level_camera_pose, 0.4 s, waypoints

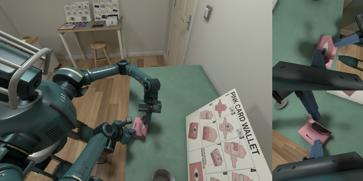R -50 632 336, 51 76 40, 62 0 -79, 0. L 28 611 380, -12 92 -37, -99 -10 8, 0. Base. Camera 680, -4 70 71, 100 6 0
R487658334551576540562500421000 L507653345488592463401490508000 B500500500

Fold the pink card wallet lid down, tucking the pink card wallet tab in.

R487660334550577540562500421000 L505656343483598489401483501000
